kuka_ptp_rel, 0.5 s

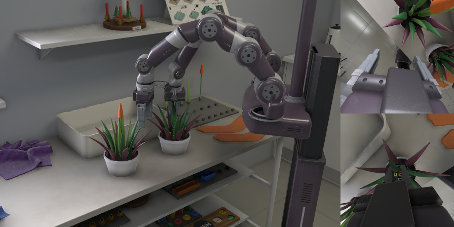R joints -18 40 16 94 -25 31 110, 476 -106 184, 8 -21 -97, -94 -34 0, 22. L joints 6 35 12 82 0 51 -6, 523 238 284, 0 0 -100, 0 -100 0, 94. Torso joints 798. Base. Camera 143 1649 922, 18 -90 -39, -98 -20 2

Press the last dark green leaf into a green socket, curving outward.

R: PTP_REL {A1 -0.06, A2 2.23, A3 1.09, A4 -1.35, A5 -1.51, A6 -1.73, A7 1.80}
R: GRIP(0.3)
L: PTP_REL {A1 -0.01, A2 0.12, A3 -0.04, A4 -0.13, A5 0.00, A6 0.08, A7 0.01}
